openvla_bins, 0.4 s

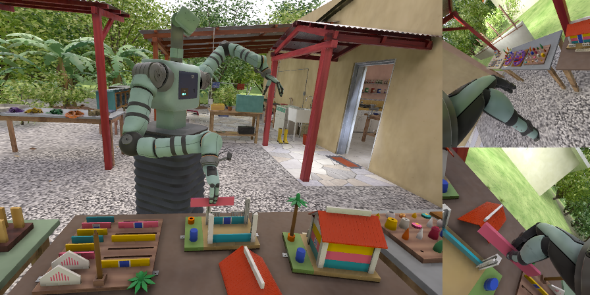R -28 178 780, -7 96 28, 13 28 -95, 2, tips 13 32 105, 18 46 106, 4 48 105. L 302 -315 1349, -6 96 27, -92 -16 35, 81, tips 13 10 103, 18 -89 104, 3 -90 105. Base. Camera 1280, 6 -96 -27

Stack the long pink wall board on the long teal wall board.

181 140 140 128 128 128 0 128 128 128 128 128 128 128 128 128 128 128 128 128 128 128 255 128 128 128 128 128 128 128 128 128 128 128 128
